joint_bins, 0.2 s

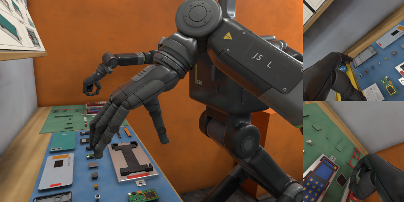R joints 96 83 -96 103 66 -56 22, 485 -484 83, -1 -19 -98, 100 3 -2, 0, tips 18 39 106, 19 51 108, 7 44 71, -10 40 63, -21 39 57. L joints 46 64 -17 127 62 -96 40, 432 318 167, 0 0 -100, -100 0 0, 96, tips 15 12 123, 21 -106 124, 4 -106 125, -13 -107 122, -28 -104 102. Torso joints 246. Base. Camera 503 635 316, -30 -93 -23, -95 30 3

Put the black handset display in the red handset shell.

127 128 128 127 129 129 126 0 128 128 128 128 128 128 128 128 127 128 129 128 128 129 127 128 128 128 128 128 128 128 255 128 128 128 128 128 128 128 128 128 128 128 128 128 128 128 128 128 128 128
